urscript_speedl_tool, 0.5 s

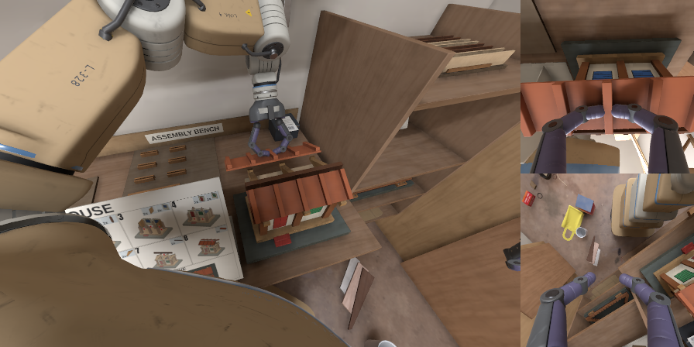R 383 265 47, -1 100 -1, -90 0 43, 34, tips 0 -25 146, 0 25 147. L 30 341 347, 11 89 -45, 96 1 27, 7, tips 0 13 130, 0 -10 130. Base. Head 25 50. Camera 551, 0 77 64, 100 0 0

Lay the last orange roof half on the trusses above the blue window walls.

speedl(in_tool([0.000, -0.001, 0.000, 0.00, 0.00, 0.00]), a=5) # right
rq_move(186) # right
set_thumb([0.000, 0.000, 0.000]) # right
set_index([0.000, 0.000, 0.000]) # right
speedl(in_tool([-0.055, 0.063, 0.041, 0.00, -0.07, 0.02]), a=5) # left
rq_move(255) # left
set_thumb([0.000, 0.000, 0.000]) # left
set_index([0.000, 0.000, 0.000]) # left
set_base([0.000, 0.000, 0.000])
set_head([0.00, 0.00])
